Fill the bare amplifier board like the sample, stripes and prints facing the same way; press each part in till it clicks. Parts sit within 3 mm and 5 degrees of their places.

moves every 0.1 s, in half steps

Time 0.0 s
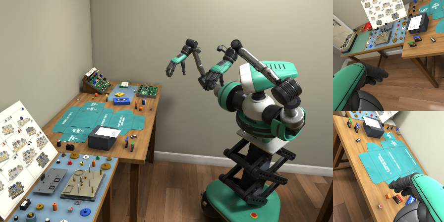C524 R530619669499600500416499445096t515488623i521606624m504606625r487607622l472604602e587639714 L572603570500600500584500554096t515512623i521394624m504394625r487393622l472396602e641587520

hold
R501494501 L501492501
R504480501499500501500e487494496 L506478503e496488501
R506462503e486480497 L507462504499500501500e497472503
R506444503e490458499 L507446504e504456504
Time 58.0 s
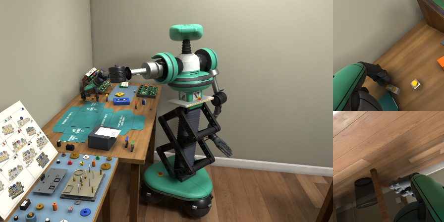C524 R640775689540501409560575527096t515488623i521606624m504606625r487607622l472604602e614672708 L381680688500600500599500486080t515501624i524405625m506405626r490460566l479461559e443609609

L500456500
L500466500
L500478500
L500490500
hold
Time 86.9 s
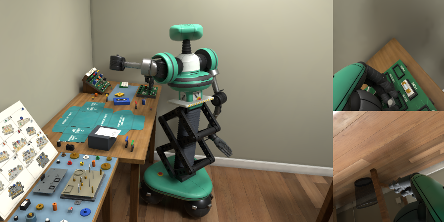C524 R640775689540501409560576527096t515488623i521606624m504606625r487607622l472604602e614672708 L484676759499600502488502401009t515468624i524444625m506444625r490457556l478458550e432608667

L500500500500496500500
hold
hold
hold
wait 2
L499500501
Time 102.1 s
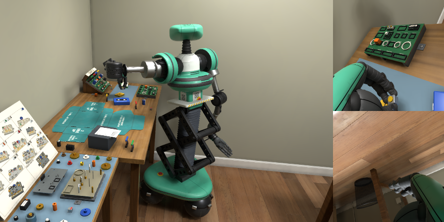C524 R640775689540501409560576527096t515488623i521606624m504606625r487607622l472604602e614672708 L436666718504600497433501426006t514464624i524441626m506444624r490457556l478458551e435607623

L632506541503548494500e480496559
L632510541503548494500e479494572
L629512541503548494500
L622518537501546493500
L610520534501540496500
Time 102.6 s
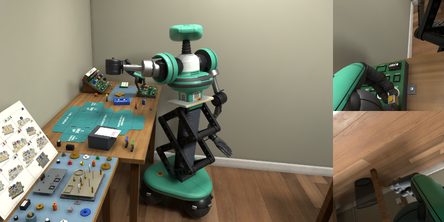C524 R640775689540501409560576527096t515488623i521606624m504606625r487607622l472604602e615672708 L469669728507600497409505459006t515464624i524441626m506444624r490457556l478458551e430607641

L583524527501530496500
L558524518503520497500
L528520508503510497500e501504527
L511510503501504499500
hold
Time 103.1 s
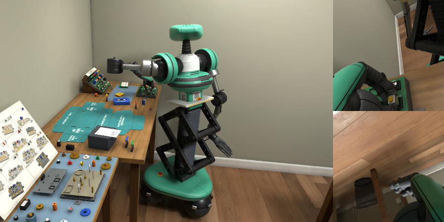C524 R640775689540501409560575527096t515488623i521606624m504606625r487607622l472604602e614672708 L482674732508600497404507475006t515464624i524441626m506444624r490457556l478458551e430609653

L500502500
hold
hold
hold
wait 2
L500500497t505490498i498510497m500501500
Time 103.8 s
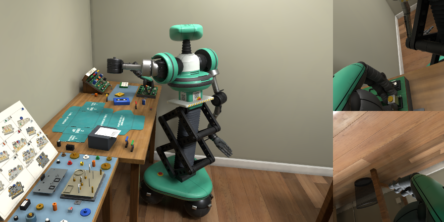C524 R640775689540501409560576527096t515488623i521606624m504606625r487607622l472604602e614672708 L482674732509600497404508474006t515464624i524441626m506444624r490457556l478458551e430609653

hold
hold
hold
hold
L501502501501506504500
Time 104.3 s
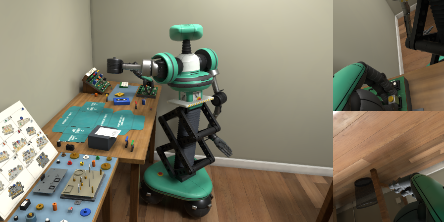C524 R640775689540501409560576527096t515488623i521606624m504606625r487607622l472604602e614672708 L482674732509600497404507475006t515464625i524441626m506444625r490457556l478458551e430609653

L501504501504508507500
L501504501503508506500
L501504501
L500504500
L500506500500498500500t503490496i498510496
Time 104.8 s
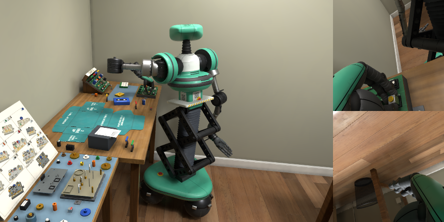C524 R640775689540501409560576527096t515488623i521606624m504606625r487607622l472604602e614672708 L482676732505600498402505479006t515464625i524441626m506444625r490457556l478458551e430609654

L500506500500492500500
L500504500500490500500
L500502500500502500500
L500500500500516500500
L500500500500512500500
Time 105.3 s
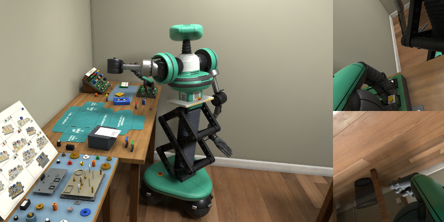C524 R640775689540501409560576527096t515488623i521606624m504606625r487607622l472604602e614672708 L482676732505600498402505481006t515464624i525441626m506444625r490457556l478458551e430610655

L500500500500498500500
hold
hold
hold
Lt503493498i498508497m500500499
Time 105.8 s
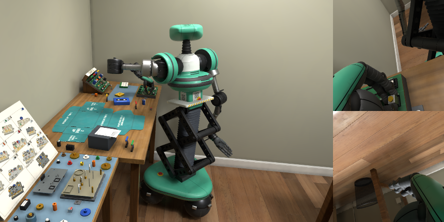C524 R640775689540501409560576527096t515488623i521606624m504606625r487607622l472604602e614672708 L482676732505600498402505479006t515464624i525441626m506445625r490457556l478458551e430610654

L500498500t501498499i499503499m500500499
Lt500501500i500499500m500499500
Lt500501500i500499500m500499501
Lt500501500i500498500m500498501
Lt500502500i500498500m500497500
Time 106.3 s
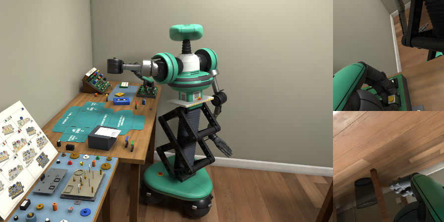C524 R640775689540501409560576527096t515488623i521606624m504606625r487607622l472604602e614672708 L482676732505600498402505479010t515466624i525439626m506443625r490457556l478458551e430610654

Lt500504500i500496500m500494500r500501501l500501501
Lm500494500r500501502
Lt500503500i499498499r500502506l501502505
L500500500r500501504l501501504
L500498500i499500500r500503504
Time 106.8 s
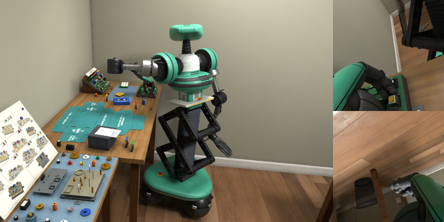C524 R640775689540501409560576527096t515488623i521606624m504606625r487607622l472604602e614672708 L482676732505600498402505479019t515470624i524436625m506436625r490459561l479460555e430610654

L500488500r500502503l501501503
L500478500i500501500r500501503
L500474500l500501502
L500480500r500499501l500500502
L500488500r500499501
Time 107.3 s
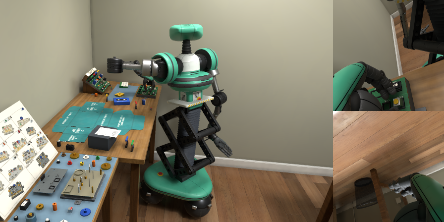C524 R640775689540501409560576527096t515488623i521606624m504606625r487607622l472604602e614672708 L482672732505600498402505479019t515470624i524436625m506436625r490461565l479461559e430609654

Lr500499501
Lr500499501
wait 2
Lt500496500i500504500m500504500
hold
Li500504500m500504500
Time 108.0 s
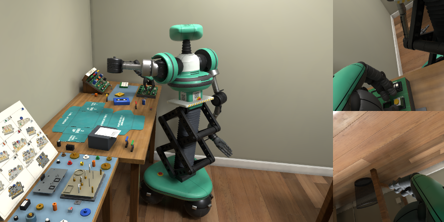C524 R640775689540501409560576527096t515488623i521606624m504606625r487607622l472604602e614672708 L482672732505600498402505479013t515467624i524439625m506439625r490460566l479461559e430608653

Lt500497500i500504500m500504500
Lt500497500i500504500m500504500
Lt500497500i500505500m500504500
Lt500497500i500505500m500504500
Lt500497500i500505500m500504500
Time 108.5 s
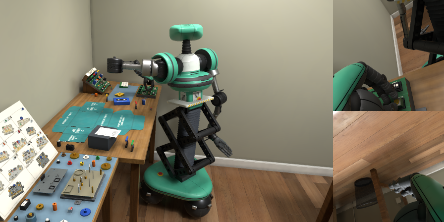C524 R640775689540501409560576527096t515488623i521606624m504606625r487607622l472604602e614672708 L482672732505600498402505479001t515463624i524446625m506446625r490460566l479461559e430608653

Lt500496500i500504500m500504500
Lt500496500
L501500499501508501500t500496500
L503500497504522504500t500498499i499502499e501492518
L503500497504534507500t501494498i499504499m500504499r500500499l500499499
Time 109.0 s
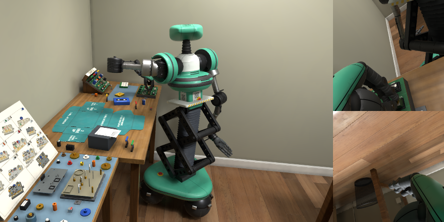C524 R640775689540501409560575527096t515488623i521606624m504606625r487607622l472604602e614672708 L482672732503600499401503488000t515459624i524450625m506449625r490460566l479461559e430608655

L504498499504538507500t501495498i499503499r500500497l501500497
L504502499503530506500t500497499i499502499m500502499
L501508499501516504500r500500497l500500497
L500516497r500500498
L501520499r499499498l500499499
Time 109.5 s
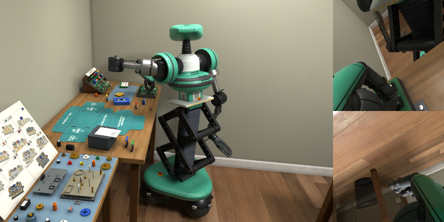C524 R640775689540501409560576527096t515488623i521606624m504606625r487607622l472604602e614672708 L483673732500600501400499506000t515459624i523450625m506450625r490460562l479461555e431608660

L501522499
L500530500t501493498i499503499m500503499
L497532500t502489496i499504498m500505498r500499498l500499498
L497532500r500499497
L499532499i499503499l500499498
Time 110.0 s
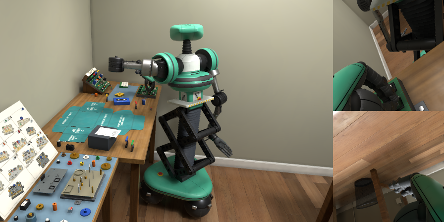C524 R640775689540501409560576527096t515488623i521606624m504606625r487607622l472604602e614672708 L483674732499600501400499505000t515460624i523452624m507451624r490458559l478459553e431609660

L500532500t501493498i499502500m499502499r500499498l500499498
L499520499l501500500
L494500500r500500501
L494480500e500486497
L497462500t502491498
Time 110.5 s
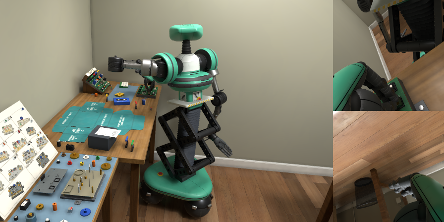C524 R640775689540501409560576527096t515488623i521606624m504606625r487607622l472604602e614672708 L483673732499600500400499506000t514459624i523451625m506451625r490458559l479459553e431608660

L500456500t502490497i499503498m500503498r500500499
L501466499t502489496i499504498m500504498l500500499
L500478500r500499498
Ll500499498
Lr500499498
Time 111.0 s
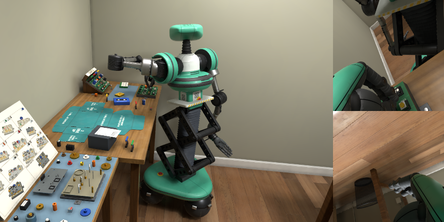C524 R640775689540501409560576527096t515488623i521606624m504606625r487607622l472604602e614672708 L483665732499600501400499505000t515457624i523450625m506450625r490457557l478459552e431605659

hold
Lt501498500i500502500m500501500
Li500501500r500500501l500500501
Lt500503501i501494502m500502499
Lt499520503i500480503m498511484r500501502
Lt499531503i498458503m499513466r500502503l501502502
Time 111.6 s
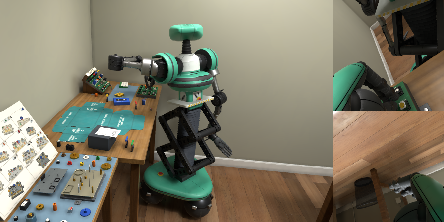C524 R640775689540501409560576527096t515488623i521606624m504606625r487607622l472604602e614672708 L483665732499600500400499505000t515464626i524443627m506454621r490457557l478458552e430605659

Lt500539500i494457499m500504457r500503505l500501502
Lt501534496i492466495m502497470r500500505l500501504
Lt501523495i495480495m501494485r500500504l500501503
Li496489497r500499503
Lm500498498r500500502l500500502
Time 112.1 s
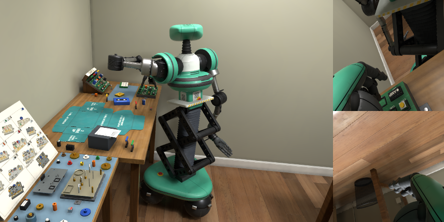C524 R640775689540501409560576527096t515488623i521606624m504606625r487607622l472604602e614672708 L483665732499600500400499505069t515510623i516396624m506457575r490459564l478460556e430605659

Li499498499r500500502l500500502
Lt500501500
Lr500501501l501500501
Lt500492502i500508502l501501502
Lt500486502i500514502
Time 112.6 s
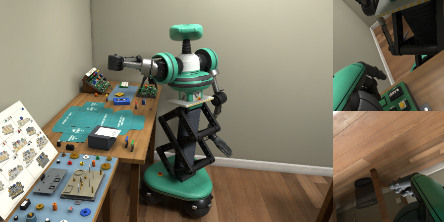C524 R640775689540501409560576527096t515488623i521606624m504606625r487607622l472604602e614672708 L483665732499600500400499505069t515511623i515396624m506456575r490460566l479461559e430605659

Lt500484501i500517501
Lt500489500i500513500
Lt500490500i500512500
Lt500488500i500513500
Lt500488500i500512500
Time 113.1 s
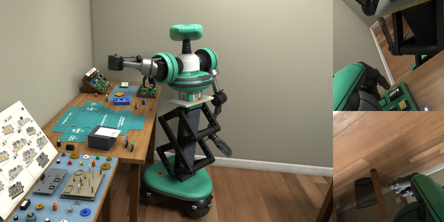C524 R640775689540501409560576527096t515488623i521606624m504606625r487607622l472604602e614672708 L483665732499600500400499505033t515487625i515423625m506456575r490460566l479461560e430605659

Lt500490500i500506500
Lt500491500i500505500
Lt500501500m500500499
Lt500496499i500510499m500500497r500500498l500499498
Lt500500499i499500500m500501500r499500500l500499500
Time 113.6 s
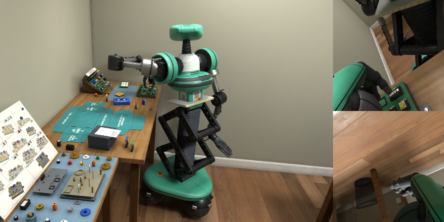C524 R640775689540501409560576527096t515488623i521606624m504606625r487607622l472604602e614672708 L483666732499600500400499505019t515479624i515432625m506456573r490460565l479461559e430605659

Lt500494499i500503499m500500501r499500500l500500499
Lt500499500i500497500r500500501l500500501
L497498500
L480498500500488503500
L458498500500472506500
L431500501500454508500
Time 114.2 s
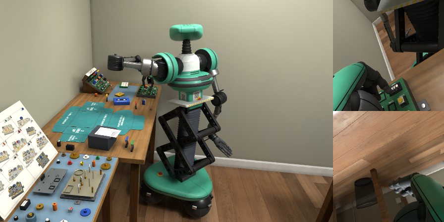C524 R640775689540501409560576527096t515488623i521606624m504606625r487607622l472604602e614672708 L479665732498600500400498497019t515477624i515430625m506456574r490460566l479461560e430605656

L411500501501442513500e499486434
L400500501503436514500e501486431
L398500500503434514500e504492434
L398502500506434514500e507494439
L398504500507434516500
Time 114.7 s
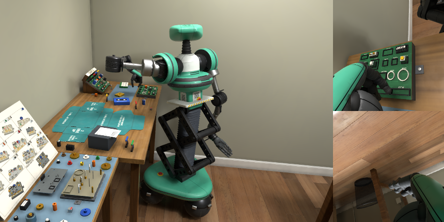C524 R640775689540501409560576527096t515488623i521606624m504606625r487607622l472604602e615672708 L454666732487599498417488446019t515477624i515430625m506456574r490460566l479461560e431603640

L398506500508434517500
L400508501508434517500
L400508501510434516500
L398510503511436517500
L397512501514436517500
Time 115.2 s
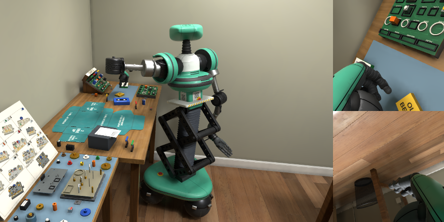C524 R640775689540501409560576527096t515488623i521606624m504606625r487607622l472604602e614672708 L428667732476597495461486409019t515477624i515430625m506456574r490460566l479461560e433603631

L400516501516436518500e504500484
L404520500517440517500
L411522501517446517500
L431528501514456514500
L451526501508468511500
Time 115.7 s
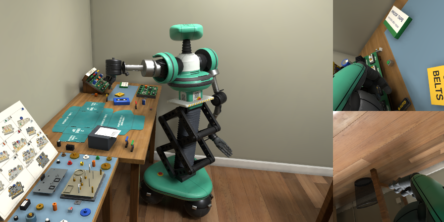C524 R640775689540501409560576527096t515488623i521606624m504606625r487607622l472604602e614672708 L405672732467594494510497401019t515477624i515430625m506456574r490460566l479461560e433605630

L473520501504482507500
L487512501
hold
hold
hold
hold
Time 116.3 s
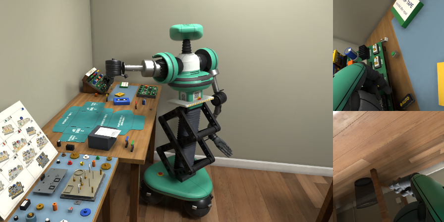C524 R640775689540501409560576527096t515488623i521606624m504606625r487607622l472604602e614672708 L401675733465593493518500402019t515477624i515430625m506456574r490460566l479461560e433606631

L500520500
L500538500
L501542499
L500532500
L500520500
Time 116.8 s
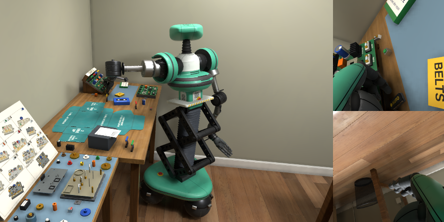C524 R640775689540501409560576527096t515488623i521606624m504606625r487607622l472604602e614672708 L401682733465593493518500402019t515477624i515430625m506456574r490460566l479461560e432608632

L500512500
hold
hold
Lt500497500i500502500
Lt501493499i501506499m500500498r500500498l500500498
Lt501489498i502511498m500500497r500500497
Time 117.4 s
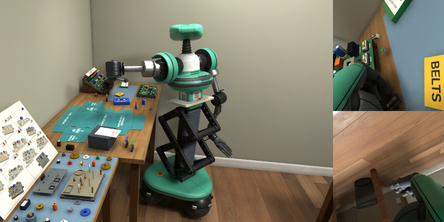C524 R640775689540501409560576527096t515488623i521606624m504606625r487607622l472604602e614672708 L401684733465593493518500402015t515474624i515431625m506456574r490460566l478460559e432609633

Lt500490498i501510498m500500497r500500497l501500497
Lt500493499i500507499m500500497r500500497
L500494500t500495499i500505499m500500497r500500497l501499498
L500484500t500497500i500503500m500500497r500500497l501500498
L500468500t500499500i500501500m500500497r500500497l500500498e501484493
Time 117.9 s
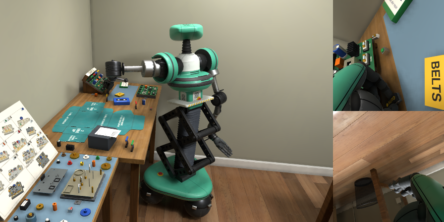C524 R640775689540501409560576527096t515488623i521606624m504606625r487607622l472604602e614672708 L401683733465593493518500402003t516466623i516440624m506456568r490460561l479460555e432609632

L500456500t500500501m500500497r500499498l500500498
L500442500t500499500i500501500
L500438500r499498499
L499440501t500498499m500500501r499499500
L499452501i500502500
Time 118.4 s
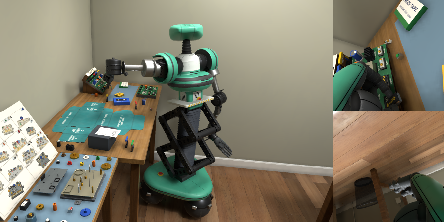C524 R640775689540501409560576527096t515488623i521606624m504606625r487607622l472604602e614672708 L401670733465593493518500402003t515466623i516439624m506456566r490459559l479460553e433605630

L500472500t500498500
hold
L500498500i500503499l500500501
Lt500497499
hold
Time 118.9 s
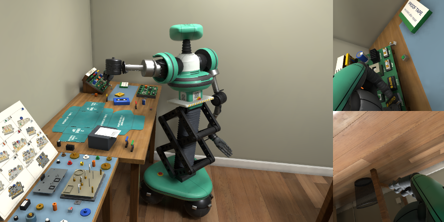C524 R640775689540501409560576527096t515488623i521606624m504606625r487607622l472604602e614672708 L401666733465593493518500402003t515466624i516440625m506456566r490459559l478460554e433604629

hold
Lt500498500
B498497502
B495490505
Lt500497499 B490481511
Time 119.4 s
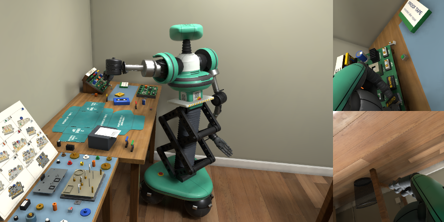C524 R641775690541501409560575527096t515488623i521606624m504606625r487607622l472604602e615672709 L402666732465593493518500402003t515466624i516440624m506456566r490458559l478460554e435604629

B486473516
B482466520
B480461523
B477456526
B476453528
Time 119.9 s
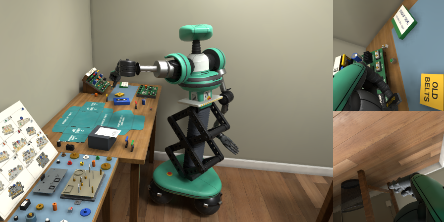C524 R659775701547501412558575532096t515488623i521606624m504606625r487607622l472604602e632672718 L417666727465593491525500403003t515466624i516440624m506456566r490458559l478460554e457604626

B475451529
L503498500 B475450529
B475451529
B476453528
B478457526
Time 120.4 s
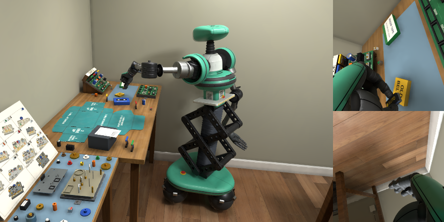C524 R680775718555501417554576537096t515488623i521606624m504606625r487607622l472604602e653672734 L438666721466593487534500406003t515466624i516440624m506456566r490458559l478460554e489604624

B480461523
B483467519
B486474515
B490482511
B494490506
